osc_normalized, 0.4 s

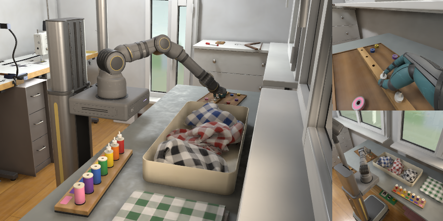R 474 509 32, -25 59 -77, 92 39 0, 9, tips 13 24 104, 13 54 106, 5 36 62. Base. Camera 733 -1362 580, -28 91 -32, 95 30 2

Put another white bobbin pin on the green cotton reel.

[0.000, 0.000, 0.000, 0.000, 0.000, 0.000, 1.00, -0.001, 0.024, -0.002, 0.002, -0.008, -0.005, 0.000, 0.000, 0.000, 0.000, 0.000, 0.000]
